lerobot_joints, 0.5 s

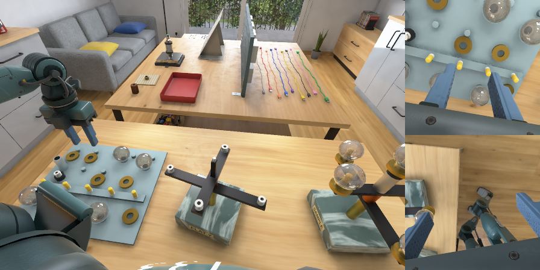R joints 147 86 -118 109 -76 116 -103, 330 -441 371, -1 -1 -100, -78 -62 1, 110. L joints 109 103 -109 107 -94 91 27, 305 525 188, 0 -1 -100, 37 -93 1, 44. Torso joints 442. Base. Head 28 42. Camera 103 39 577, 66 35 -67, 47 -88 0
{"right_j1.pos": 146.7, "right_j2.pos": 85.5, "right_j3.pos": -118.3, "right_j4.pos": 108.8, "right_j5.pos": -76.4, "right_j6.pos": 116.1, "right_j7.pos": -103.1, "right_grip.pos": 100, "left_j1.pos": 109.0, "left_j2.pos": 102.8, "left_j3.pos": -109.2, "left_j4.pos": 107.4, "left_j5.pos": -93.5, "left_j6.pos": 90.6, "left_j7.pos": 27.0, "left_grip.pos": 40, "t1.pos": 442.0, "forward.pos": 0.0, "left.pos": 0.0, "turn_left.pos": 0.0, "pan.pos": 27.9, "tilt.pos": 42.1}

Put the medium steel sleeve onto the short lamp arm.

{"right_j1.pos": 146.8, "right_j2.pos": 85.6, "right_j3.pos": -118.6, "right_j4.pos": 108.9, "right_j5.pos": -76.4, "right_j6.pos": 115.9, "right_j7.pos": -103.1, "right_grip.pos": 100, "left_j1.pos": 108.4, "left_j2.pos": 102.2, "left_j3.pos": -117.6, "left_j4.pos": 81.7, "left_j5.pos": -92.4, "left_j6.pos": 80.2, "left_j7.pos": 7.8, "left_grip.pos": 40, "t1.pos": 442.8, "forward.pos": 0.0, "left.pos": -0.1, "turn_left.pos": 0.0, "pan.pos": 27.9, "tilt.pos": 42.1}
